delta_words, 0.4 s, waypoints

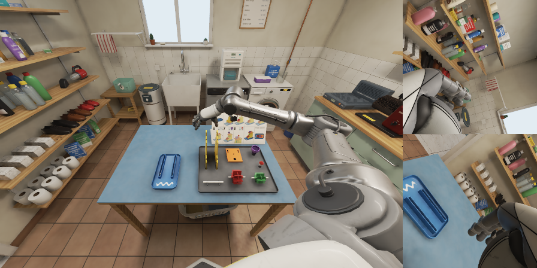R 29 454 589, -2 94 34, -100 0 -7, 100, tips 9 -7 134, 25 109 136, 6 110 135, -11 110 131. L -513 110 173, 34 -16 93, 89 -26 -37, 104, tips 9 10 133, 25 -112 135, 6 -113 135, -11 -113 131. Base. Head -26 41. Camera 1579, 0 65 76, 100 0 0

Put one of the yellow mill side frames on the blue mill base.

R right 2 down 62 away 23 tipaway 0 close 31t503517500i500484499m500483500r500483500 L away 1 B500500500 E501500
